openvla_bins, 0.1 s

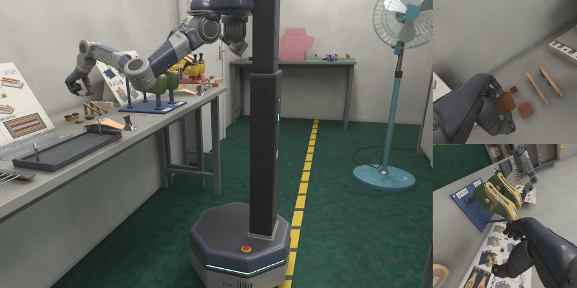R -235 -534 1835, -46 78 43, -32 31 -89, 70, tips 15 4 124, 21 89 125, 4 89 125, -13 90 122, -27 90 109. L -583 -208 1421, 7 89 44, 95 8 -31, 23, tips 17 -21 107, 17 -72 108, 7 -45 64, -10 -42 57, -22 -41 52. Base. Camera 1203, -3 -95 -32

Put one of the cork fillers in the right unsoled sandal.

128 128 128 128 128 128 187 128 128 128 128 128 128 128 128 128 128 128 128 128 128 128 132 112 136 128 128 128 19 128 128 128 128 128 128 128 128 128 128 128 128 128 128 128 128 128 128
